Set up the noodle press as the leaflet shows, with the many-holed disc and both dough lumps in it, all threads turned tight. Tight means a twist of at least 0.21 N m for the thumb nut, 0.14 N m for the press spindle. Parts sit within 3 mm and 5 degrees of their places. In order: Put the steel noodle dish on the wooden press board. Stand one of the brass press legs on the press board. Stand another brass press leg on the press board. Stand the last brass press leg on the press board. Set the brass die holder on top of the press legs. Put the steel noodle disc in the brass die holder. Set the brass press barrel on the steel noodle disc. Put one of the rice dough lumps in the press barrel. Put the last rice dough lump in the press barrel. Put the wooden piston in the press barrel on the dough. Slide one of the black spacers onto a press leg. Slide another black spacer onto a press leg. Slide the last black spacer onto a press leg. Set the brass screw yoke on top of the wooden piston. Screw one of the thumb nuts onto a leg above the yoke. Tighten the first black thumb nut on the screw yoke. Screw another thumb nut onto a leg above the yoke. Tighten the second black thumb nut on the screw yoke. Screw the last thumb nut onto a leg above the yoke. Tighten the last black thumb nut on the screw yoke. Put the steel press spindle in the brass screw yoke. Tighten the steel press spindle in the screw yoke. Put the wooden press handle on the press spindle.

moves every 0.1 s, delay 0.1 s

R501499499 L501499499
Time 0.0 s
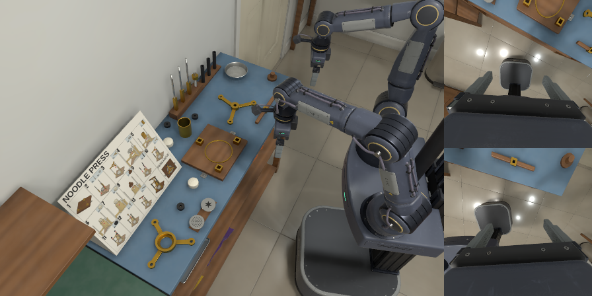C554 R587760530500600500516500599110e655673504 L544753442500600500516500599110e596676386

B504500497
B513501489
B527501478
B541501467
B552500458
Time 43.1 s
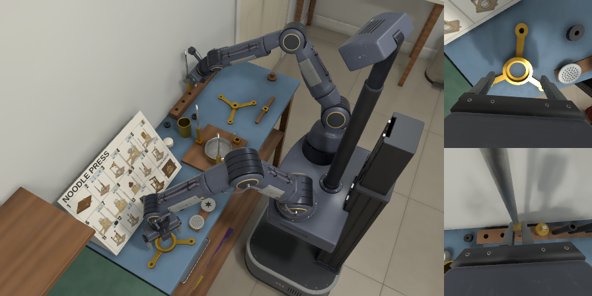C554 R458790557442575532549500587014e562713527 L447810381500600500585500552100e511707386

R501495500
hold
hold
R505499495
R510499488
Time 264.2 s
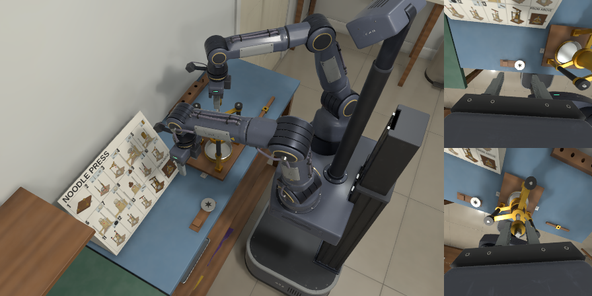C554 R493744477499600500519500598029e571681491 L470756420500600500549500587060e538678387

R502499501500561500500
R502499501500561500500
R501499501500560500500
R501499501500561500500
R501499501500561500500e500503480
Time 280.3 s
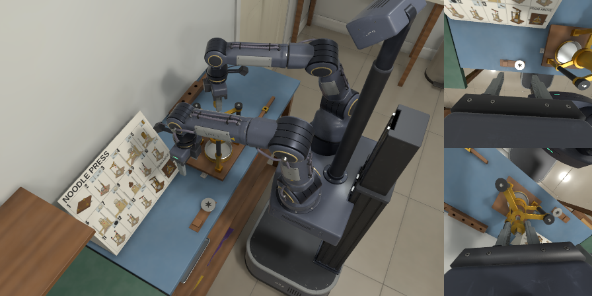C554 R493746477500600500511500401030e571686468 L470755420500600500549500587060e538678387

hold
hold
R502499501501501500521
hold
hold
hold
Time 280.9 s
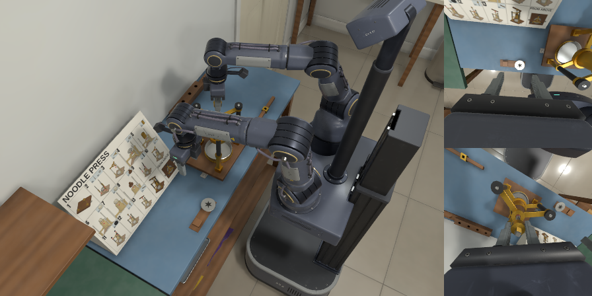C554 R493746477500600500504500400030e571686467 L470756420500600500549500587060e538678387

hold
R501500500500500500500
hold
hold
hold
R502494500
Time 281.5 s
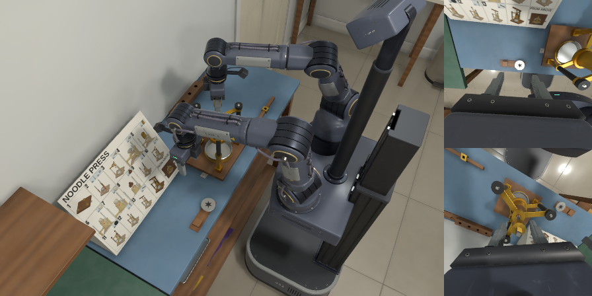C554 R493746477500600500504500400050e571686467 L470756420500600500549500587060e538678387

R502488501
R503478502500499500500
R505471505500498500497
R511472512500495500500
R518480520500491500500
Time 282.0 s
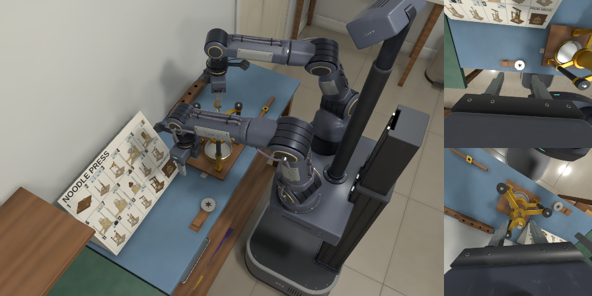C554 R494737478500600501506501400050e571685469 L470756420500600500549500587060e538678387

R526496528500487500500
R530513532500484500500
R532527534500483500500e527486516
R530534534500484500500
R529537532500485500500
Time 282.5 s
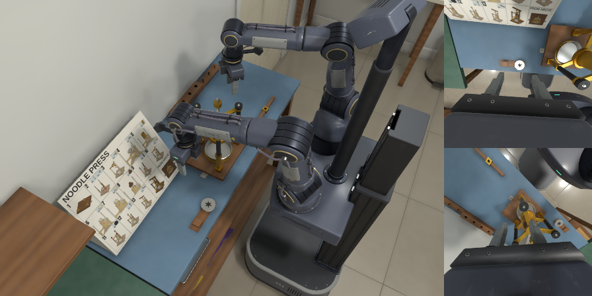C554 R507741493500600500531500405047e583679477 L470755420500600500549500587060e538678387

R529539532500485500500
R528540530500485500500
R527543529500486500500
R525544528500487500500
R524545527500487500500
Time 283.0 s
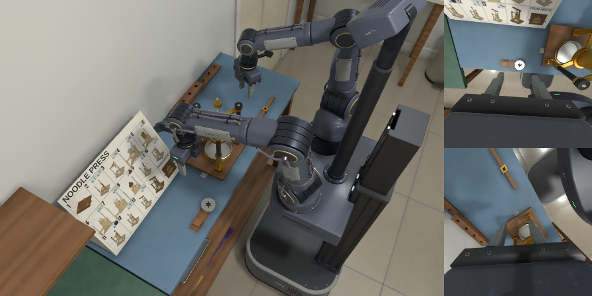C554 R521763509500600500554500416047e591675487 L470756420500600500549500587060e538678387

R525545527501487500500
R525544526501487500500
R524544526500487500500
R524546527500487500500
R524545527500487500500
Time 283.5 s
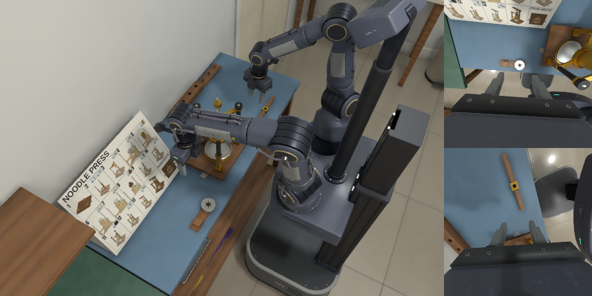C554 R533786522501600500572500431047e587676496 L470755420500600500549500587060e538678387

R524544526500487501500
R523541524500488501500
R521537522500490500500
R515527516500492500500
R510517510500495500500
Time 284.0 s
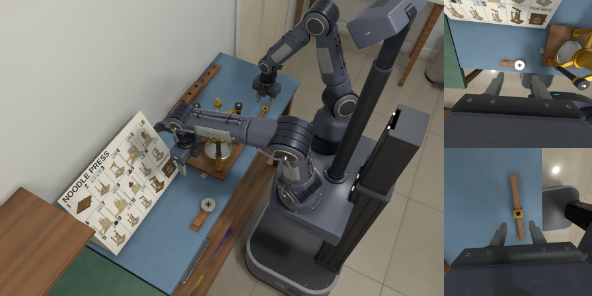C554 R544808535500600500585500447047e576681509 L470755420500600500549500587060e538678387

R505507504
hold
R500499500
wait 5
R500500499
hold
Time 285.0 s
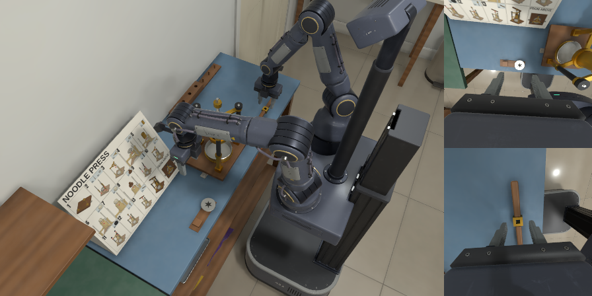C554 R546811537500600500586500450047e574683513 L470755420500600500549500587060e538678387

hold
R501499500
R501502500
R501507500
R501513500
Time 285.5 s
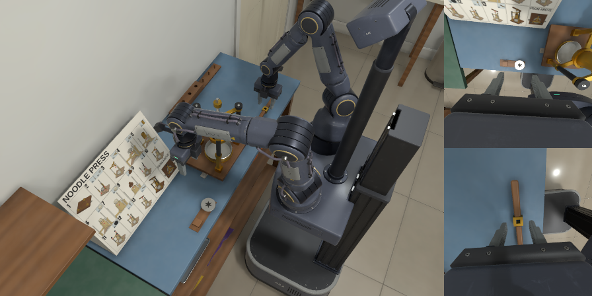C554 R545811536500600500586500450047e573683513 L470755420500600500549500587060e538678387

R501518500
R501517500
R501512500
hold
R501501499
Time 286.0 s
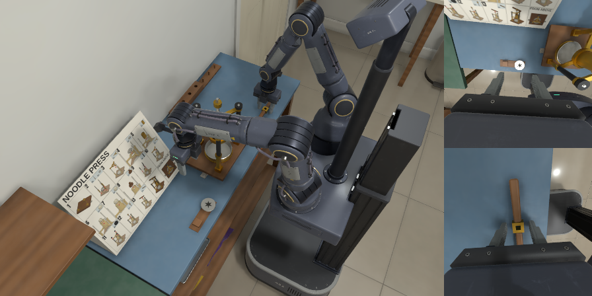C554 R545819537500600500586500450047e567687517 L470755420500600500549500587060e538678387

R501500499
R501500500500500500460
R501500500500500500460
R501499500500500500460
hold
R501499500500500501460
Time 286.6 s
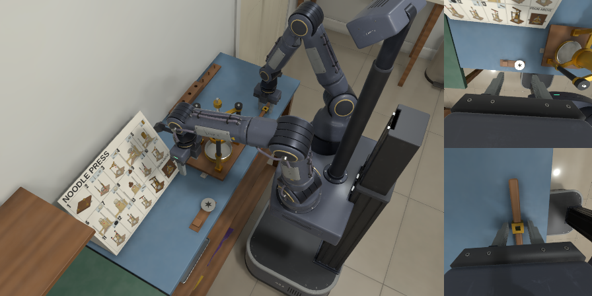C554 R546819536500600500586500450033e567687517 L470755420500600500549500587060e538678387

hold
hold
R500500500
hold
R500500500500500500500
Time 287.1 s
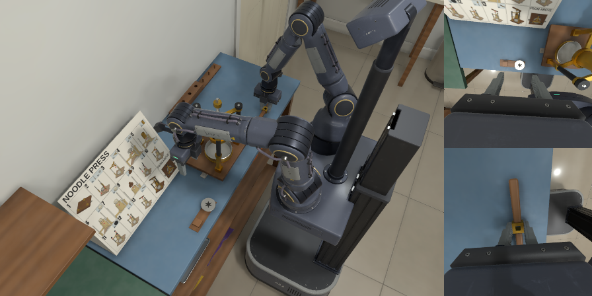C554 R546819536500600500586500450024e567687517 L470755420500600500549500587060e538678387

hold
hold
R501496500
R500490499
R498479496
R496468494
